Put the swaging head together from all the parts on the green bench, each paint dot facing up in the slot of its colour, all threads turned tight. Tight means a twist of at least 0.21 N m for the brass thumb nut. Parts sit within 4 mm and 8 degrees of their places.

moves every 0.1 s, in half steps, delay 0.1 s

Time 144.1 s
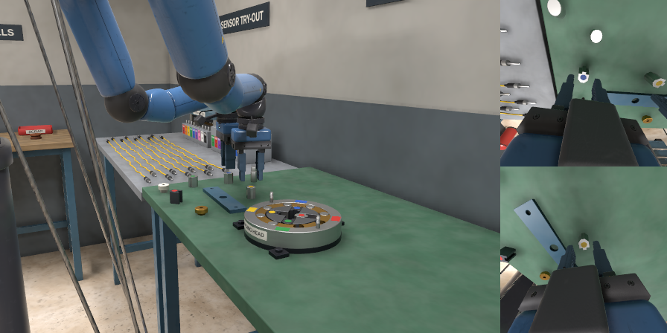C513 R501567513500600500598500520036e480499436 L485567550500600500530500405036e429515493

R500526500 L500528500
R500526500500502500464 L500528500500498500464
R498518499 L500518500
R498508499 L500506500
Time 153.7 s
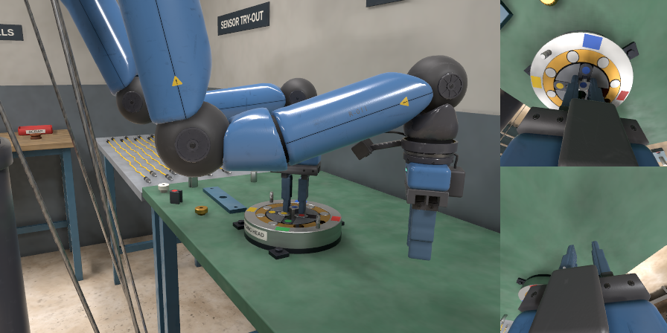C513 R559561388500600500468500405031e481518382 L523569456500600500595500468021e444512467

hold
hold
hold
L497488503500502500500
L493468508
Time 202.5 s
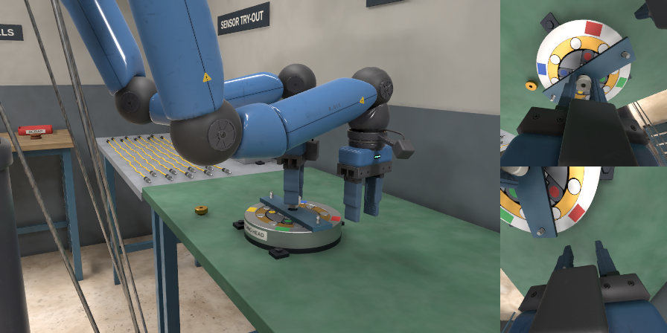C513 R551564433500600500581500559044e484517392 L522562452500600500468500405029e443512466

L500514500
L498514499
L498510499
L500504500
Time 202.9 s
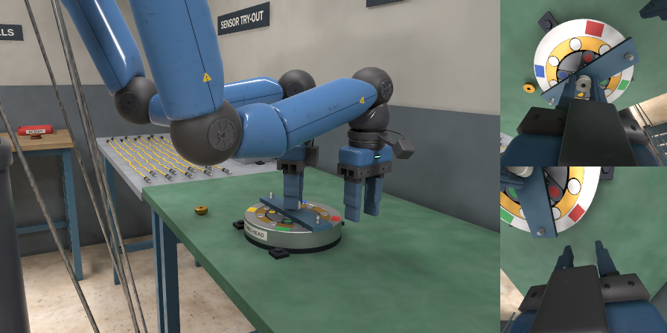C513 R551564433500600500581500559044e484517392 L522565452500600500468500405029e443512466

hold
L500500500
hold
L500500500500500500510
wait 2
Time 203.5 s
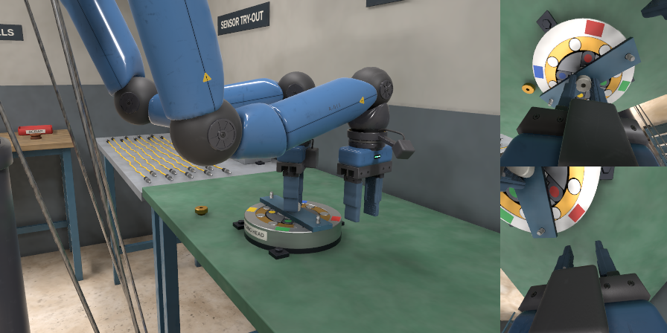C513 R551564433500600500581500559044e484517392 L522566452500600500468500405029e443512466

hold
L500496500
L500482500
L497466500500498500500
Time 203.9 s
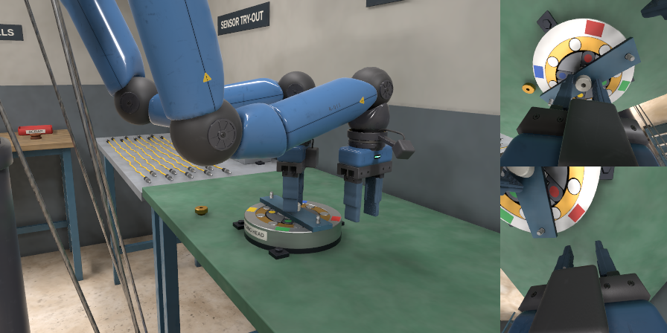C513 R551564433500600500581500559044e484517392 L522565452500600500468500405039e443512466

L488470505500490500500
R499496502 L475484513500480500505
R498480509 L455494527500462500500
R497460524 L435498539500444500500
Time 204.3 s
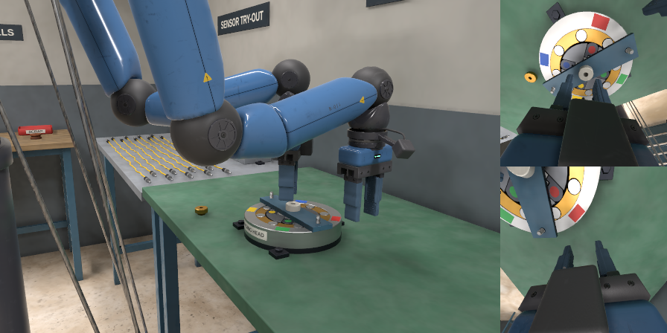C513 R551563433500600500581500558044e484517392 L518560454500600500479500402039e441513466

R493442560 L414500547500428500500
R484436592 L400500557500416500500
R474458612 L394504561500408500500
R462492620 L394508561500408503500
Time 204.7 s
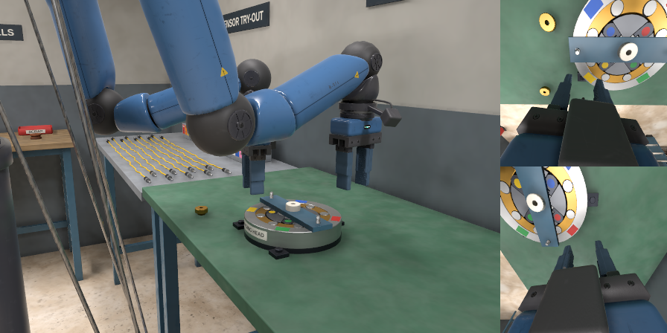C513 R549551448500600500581500559044e489515398 L499560465501600500536499407044e423518470

R447522616 L399520558500412503500
R434542607 L409532550502420501500
R420552598 L426538539500436500500
R411556590 L447540528500454500500
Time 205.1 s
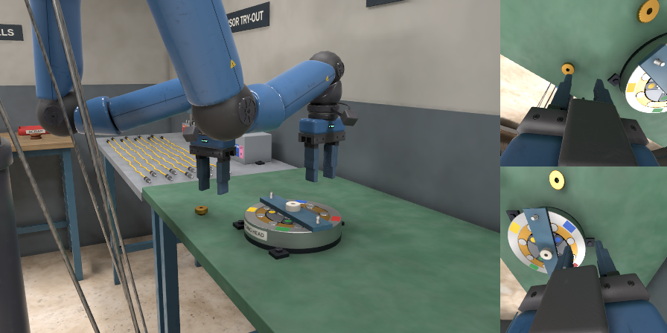C513 R536557473500600499581500559044e489511410 L477565477500600500585500447044e401519471

R409558574 L469530518502474501500
R415556558 L486518509502488501500
R440540535 L497508503
R469524518
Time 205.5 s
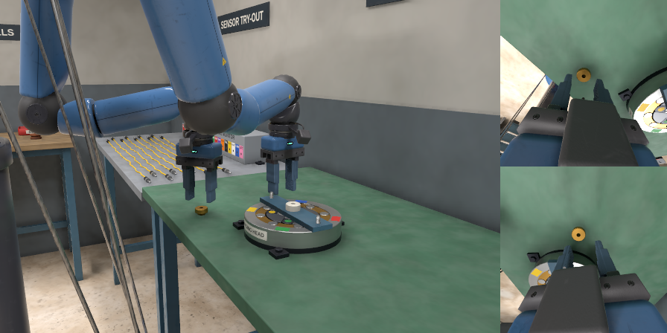C513 R517568489500600499581500559044e484510416 L471571481500600500593500463044e393518469

R488512505 L501500498500500500500
hold
hold
hold
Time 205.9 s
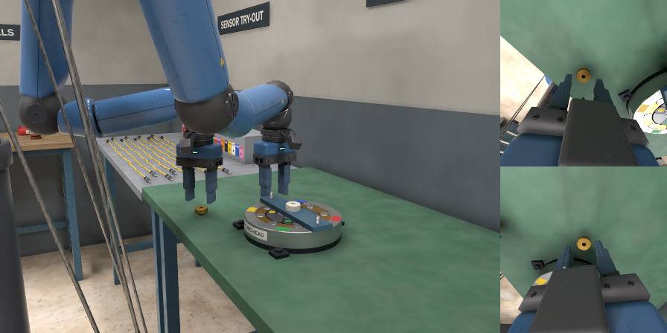C513 R515571490500600500581500559044e482510417 L471571481500600500593500463044e393518469

hold
R501510498 L499510502
R501522498 L500520503
R501528498 L502528501
R500526500500500500460 L502528501500500500460
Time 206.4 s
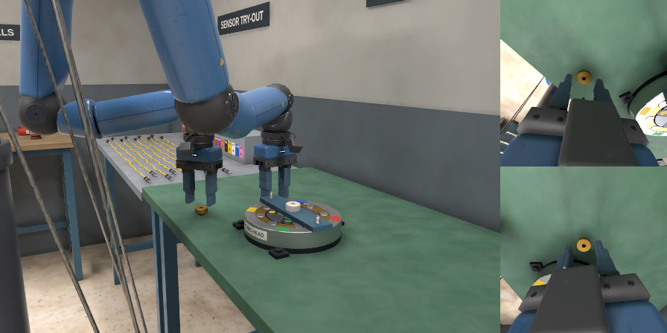C513 R515573490500600500581500559044e482510417 L471573481500600500593500463044e392518469

R500518500500500500460 L500518500500500500460
R500508500500500500460 L500508500500500500460
R500502500
R500500500500500500468
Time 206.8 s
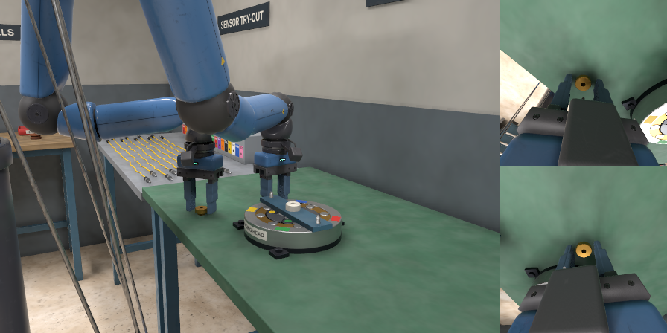C513 R515577490500600500581500559032e482510417 L472578481500600500593500463043e393518469

L500498500500500500471
hold
hold
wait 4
R500480497
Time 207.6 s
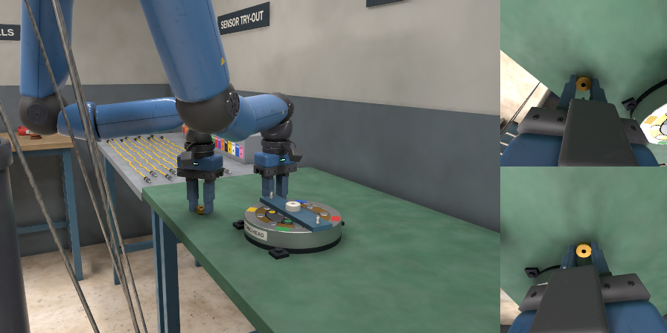C513 R515577490500600500581500559029e482510418 L472577481500600500593500463029e393518469

R501456496500496500500
R507428480500486500500
R511412457500470500500
R519432424500448500500
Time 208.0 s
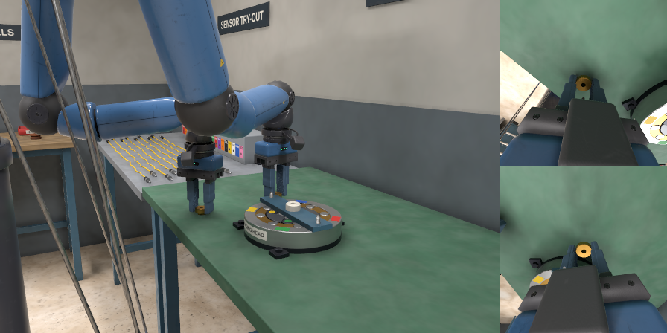C513 R516568488500600500578500562029e482511415 L472578481500600500593500463029e393518469

R527462396500428500500
R534484379499416502500
R536496373497412500500
R536500373498412499500
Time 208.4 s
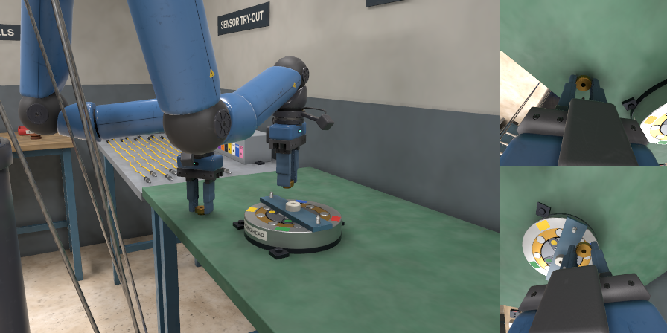C513 R521558467500600501539500592029e479516401 L472577481500600500593500463029e393518469

R533502377498414499500
R528502392498424499500
R525502410498436499500
R517506441500456500500
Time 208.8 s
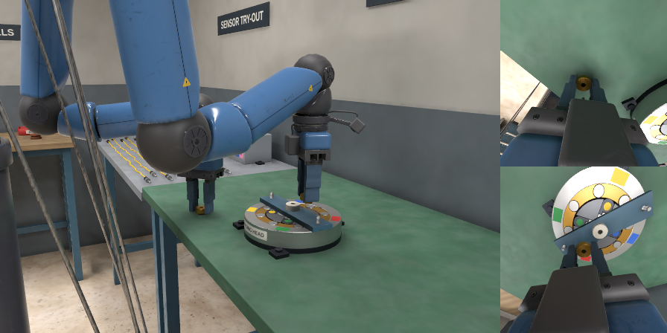C513 R529558441500600500478500597029e473519387 L472577481500600500593500463029e393518469

R509510468499478502500
R503508487497492500500
hold
hold
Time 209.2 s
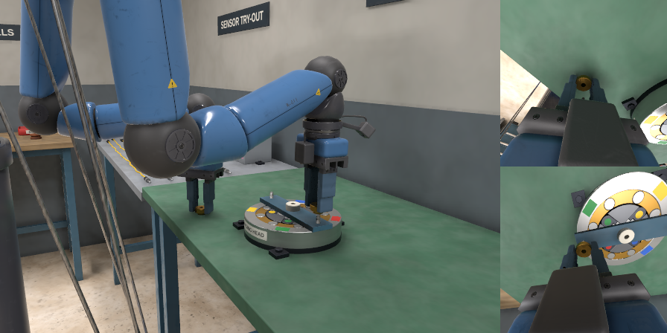C513 R531559433500600500458500591029e471519384 L472577481500600500593500463029e393518469

hold
hold
R501502498
R503506500
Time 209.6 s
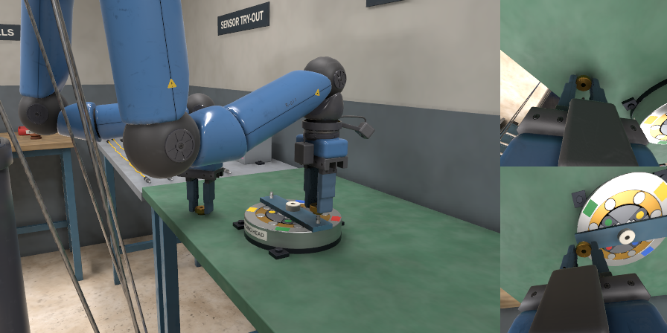C513 R531560433500600500457500591029e470519384 L472577481500600500593500463029e393518469

R500510500
R500514500
R500514500
R500510500
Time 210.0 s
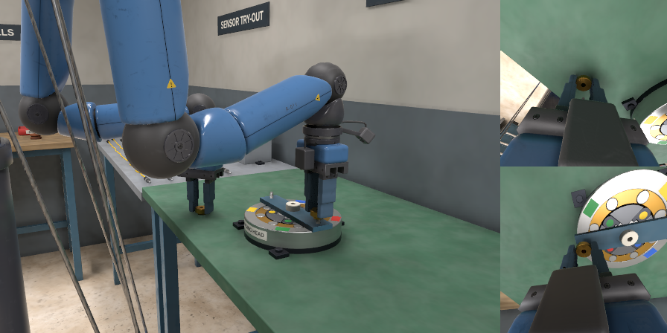C513 R531562433500600499458500591029e470519384 L472577481500600500593500463029e393518469

hold
hold
L506480500500494500500
L514456496500484500500
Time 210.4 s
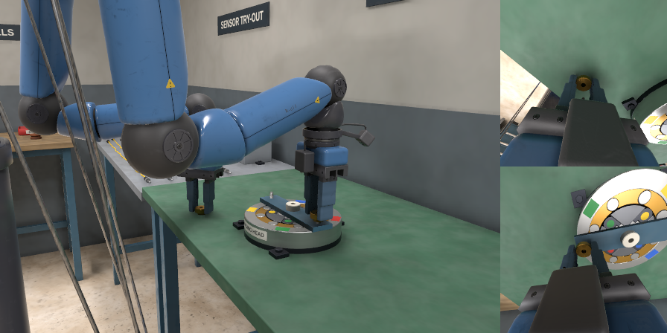C513 R531563433500600500458500591029e470519384 L471577481500600500593500463029e393518469

L533428492500462500500
L552412486500438500500
L565430483500420500500
L574460482500410500500
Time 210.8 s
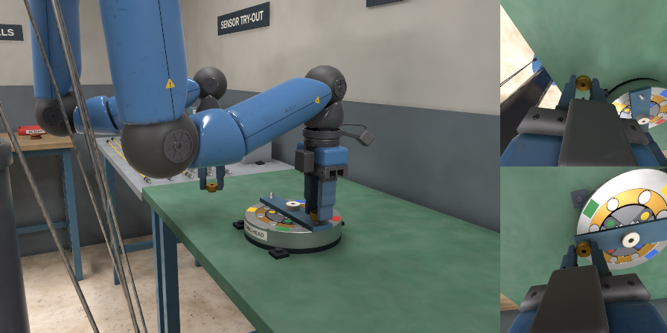C513 R531563433500600500458500591029e470519384 L480561479500600500600500498029e400519471

L577484482500406500500
L577496482500406500500
L577500482500406500500
L575498483498406499500
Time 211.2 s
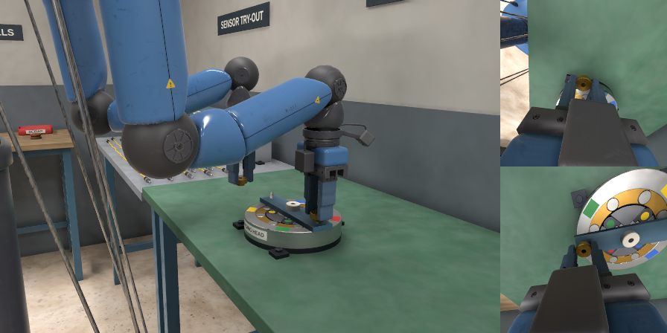C513 R531563433500600500458500591029e470519384 L497558475499600500577500564029e418519472

L567498484500414497500
L557500486501428498500
L538504490500452500500
L520508496500474500500
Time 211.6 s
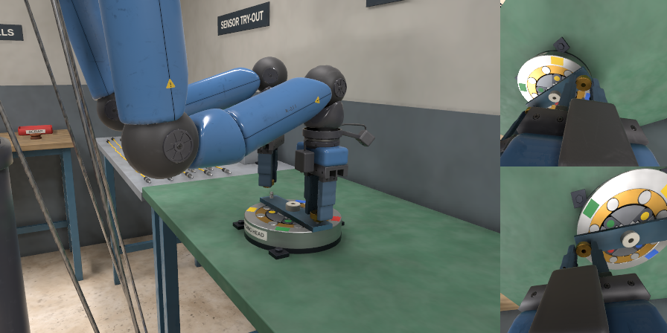C513 R531563433500600500458500591029e470519384 L511558472500600500528500596029e432517472

hold
hold
hold
L500500500
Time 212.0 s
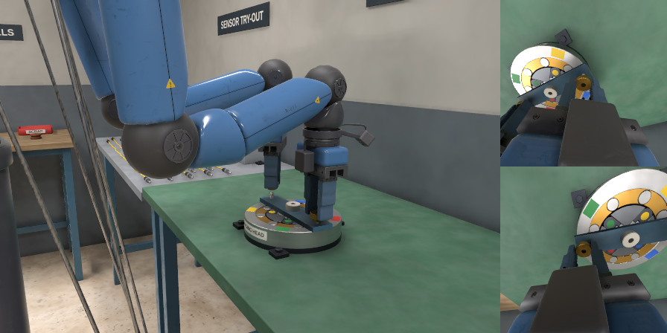C513 R531563433500600500458500591029e470519384 L512559472500600500521500598029e434516472

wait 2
L500502500
L500506500
L500512500
L500516500
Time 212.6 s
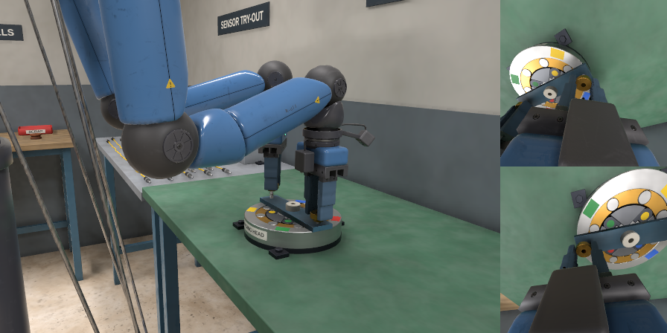C513 R531563433500600500458500591029e470519384 L512561472500600500521500598029e434516472

L500514500
L500510500
hold
hold
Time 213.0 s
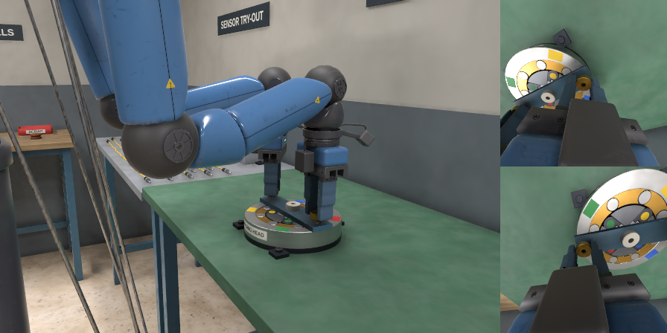C513 R531563433500600500458500591029e470519384 L512563472500600500521500598029e433516472

R500502500501548498500 L500500500500550500500
R500502500501598498500 L500502500500600500500
R500502500500618500500 L500502500500616500500
R500502500502620501500 L500502500500616500500
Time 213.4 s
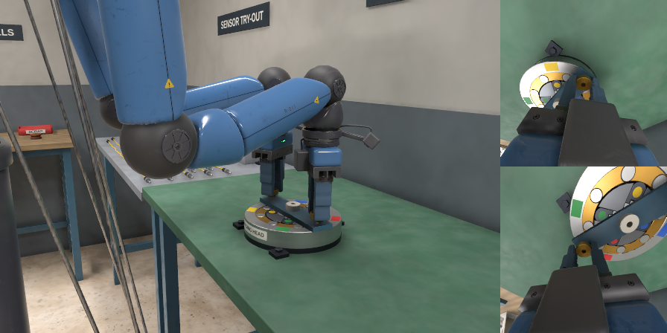C513 R531563433501600500503500600029e470519384 L512563471500600500564500577029e433516472

R500502500502618501500 L502502501500618500500
R500502500500618500500 L502502501500618500500
R500502500500620500500 L502502501500618500500
R500502500500618500500 L502502501500618500500
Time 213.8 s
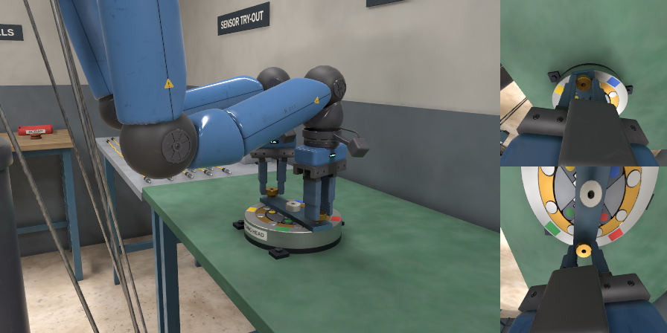C513 R531563433500600500580500559029e470519384 L512563471500600500600500498029e433516471

R500502500500618500500 L503502503500618500500
R500502500500618500500 L503502503500618500500
R500502500500618500500 L504502501500618500500
R500502500502620501500 L503502500500620500500
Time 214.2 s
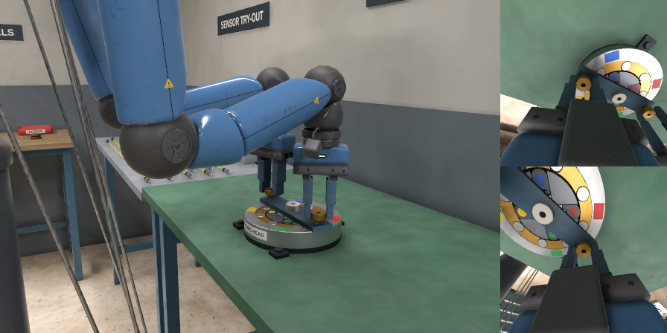C513 R531563433500600500597500474029e470520384 L512563472500600500561500421028e433516472

R502502501502618501500 L503502500500620500500
R502502501500618500500 L503502500500618500500
R502502501500618500500 L503502500500618500500
R502502501500618500500 L504502498500618500500
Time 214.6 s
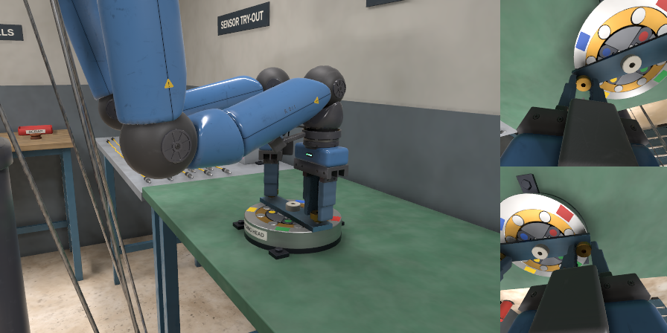C513 R531563433500600500540500408029e470520384 L512564472500600500476500403028e433516472

R502502501500618500500 L504502498500618500500
R502502501500618500500 L504502498500618500500
R500502500500620500500 L504502498500620500500
R500502500500620500500 L504502498500620500500
